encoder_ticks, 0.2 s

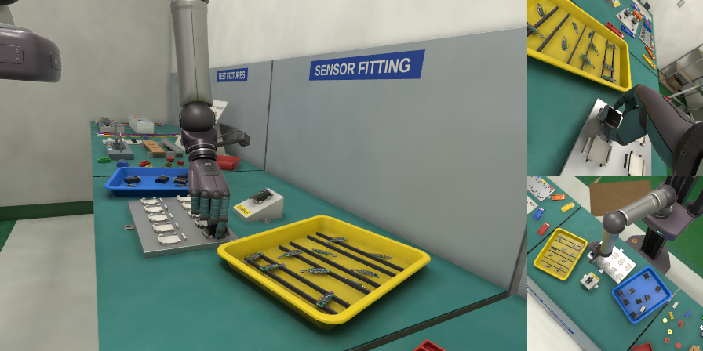R joints 8 72 -6 103 90 -31 -8, 426 -199 832, 0 0 -100, -5 -100 0, 25, tips 15 19 124, 15 74 126, 6 44 72, -10 41 62, -22 40 55. Torso joints 864. Base. Camera 208 -797 1096, 46 86 -23, 89 -46 7
2135,2869,1977,3218,3077,1696,1953,25,15,19,124,15,74,126,6,44,72,-10,41,62,-22,40,55,864,0,0,2048

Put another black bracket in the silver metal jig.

2132,2822,1988,3249,3106,1683,1923,24,15,20,124,15,74,125,6,43,73,-10,41,64,-21,39,58,864,0,0,2048
